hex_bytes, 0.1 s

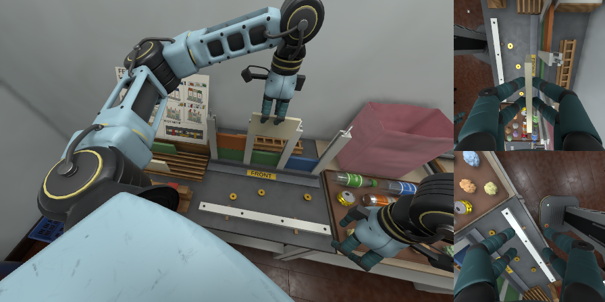R 285 424 66, 0 100 0, -65 0 -76, 42, tips 18 -29 131, 19 29 131, -19 29 131, -19 -29 131. L 121 300 350, -2 100 0, 18 1 98, 5, tips 19 10 130, 19 -12 130, -19 -11 130, -19 10 130. Base. Head 41 52. Camera 662, 0 79 61, 100 0 0

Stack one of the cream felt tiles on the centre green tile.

8008008008008008009EB8008008008008008008008008008008008007E68937FE800800800FFF800800800800800800800800800800800800800800800800800
